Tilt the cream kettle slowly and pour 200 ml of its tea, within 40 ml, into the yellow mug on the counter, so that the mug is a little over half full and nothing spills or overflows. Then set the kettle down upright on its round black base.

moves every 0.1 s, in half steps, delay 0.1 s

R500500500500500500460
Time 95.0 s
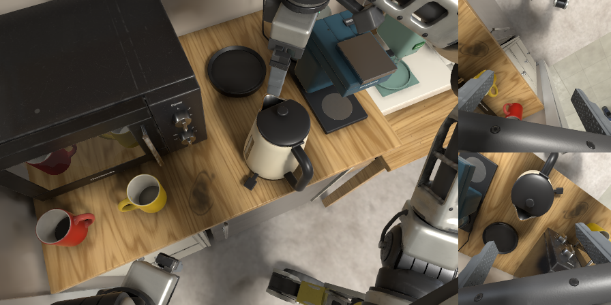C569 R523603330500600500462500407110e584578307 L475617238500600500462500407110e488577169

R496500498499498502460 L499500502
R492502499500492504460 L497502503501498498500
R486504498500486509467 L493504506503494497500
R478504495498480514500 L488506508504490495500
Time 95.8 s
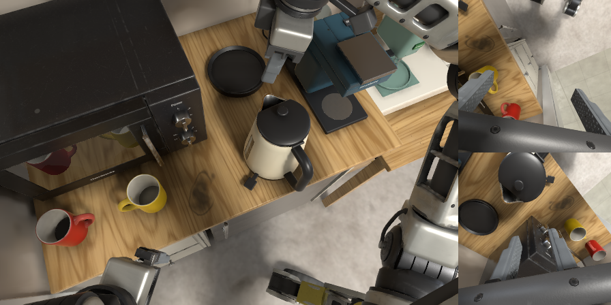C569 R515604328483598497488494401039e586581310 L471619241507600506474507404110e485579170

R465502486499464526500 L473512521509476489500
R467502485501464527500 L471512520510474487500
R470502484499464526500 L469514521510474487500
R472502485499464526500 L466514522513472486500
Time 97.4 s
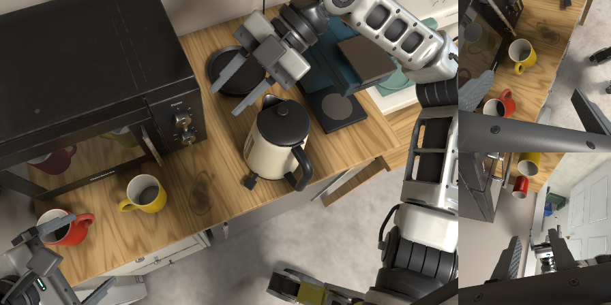C569 R497606313432557454571536439039e595610325 L443629259523584550555531423110e471602175

R515506482508478536500 L487504509504490495500
R518506480509480539500 L491502505503494497500
R523506479509482539500 L497502503503496499500
R529508480509484539500
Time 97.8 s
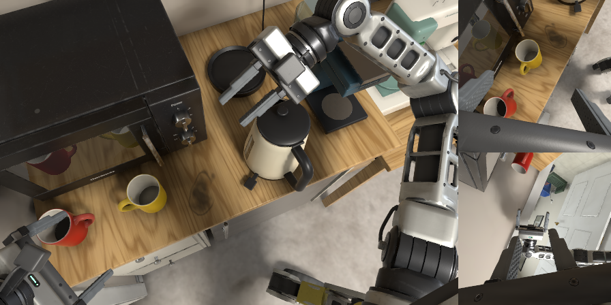C569 R501607309426539446565559453039e600623326 L441630261523581554562531427110e470604176

R533512480510488542500
R537512482510490542500 L500500500
R541514481512492541500
R547518479515494540500
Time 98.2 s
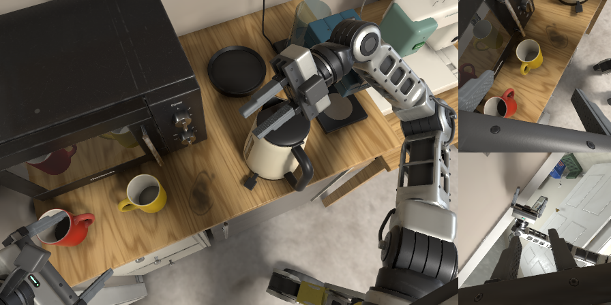C569 R509609305421519441547581464039e605643324 L441630261522581554562531428110e470604175

R553522480518500539500e513604457
R558526483518504539500e512604444
R561536486521508536500e509604432
R564542490525512533500e504602418
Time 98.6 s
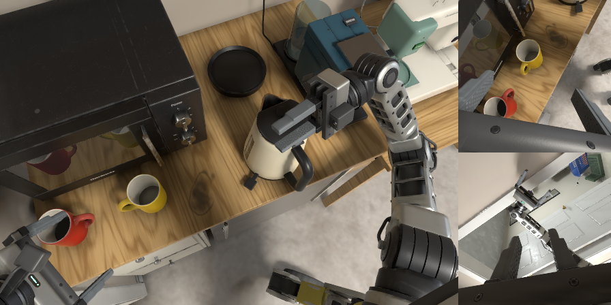C569 R521615300417502444519595476039e607667315 L441630261522581554562531428110e470604175

R567558497524516529500e503600401
R567578506522522525500e502596380
R565594516519524517500e499582372
R560602527516524509500e497558380
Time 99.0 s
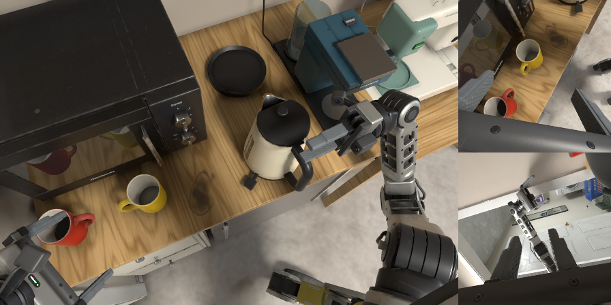C569 R536629301410493457495600493039e608689292 L441630261522581554562531428110e470604175

R554606531513522501500e499538396
R551604532511520496500e500522412
R547596528507518494500e499514429
R540584523504514495500e497508444
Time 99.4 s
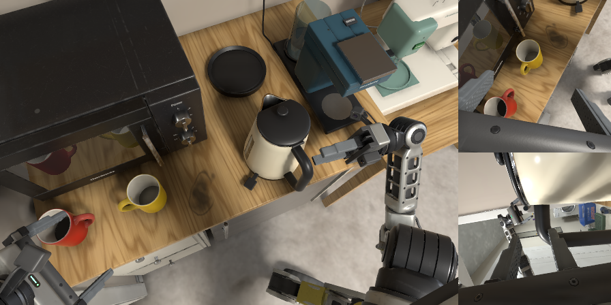C569 R548652307404495472494600503039e607699268 L441630261522581554562531428110e470604175

R532570517503510497500e497506459
R525558512503508497500
R519544506503506497500
R512530503503504499500
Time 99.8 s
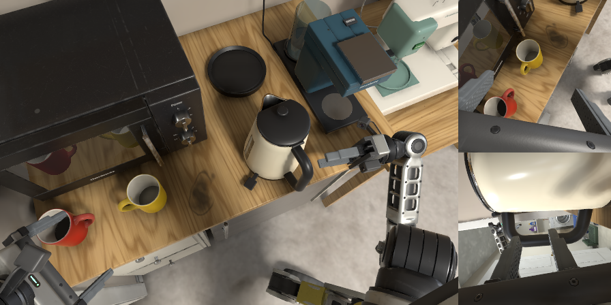C569 R555667311402497480496600506039e606701258 L441630261522581554562531428110e470604175

R508518501501502498500
hold
hold
hold
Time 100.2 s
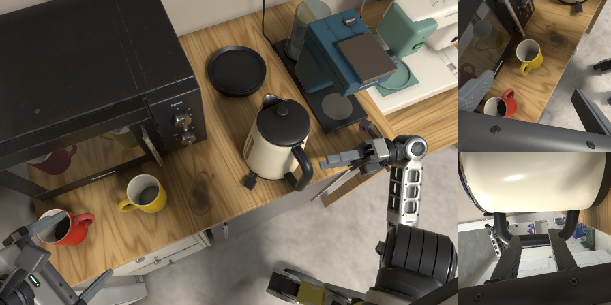C569 R556670311402498481497600507039e606701255 L441630261522581554562531428110e470604175

hold
R487500499
R476500496
R459500493
R450500490
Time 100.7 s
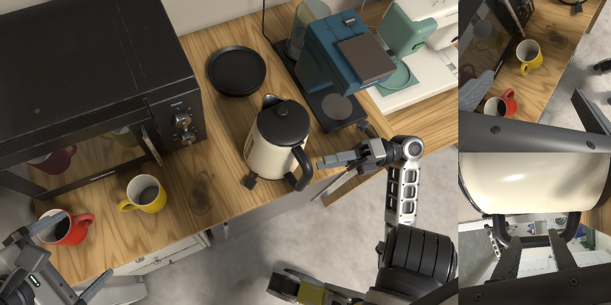C569 R553670310402498481497600507039e605701255 L441630261522581554562531428110e470604175

R448500489
R451500491
R459500493
R468500494
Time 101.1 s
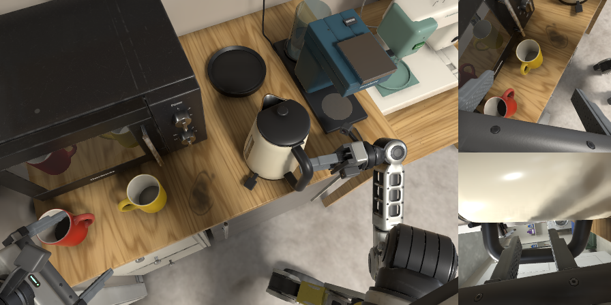C569 R542670308402498481497600507039e599703254 L441630261522581554562531428110e470604175

R476498496
R482498496499502502540
R490500498499502502540
R496502500500500500540
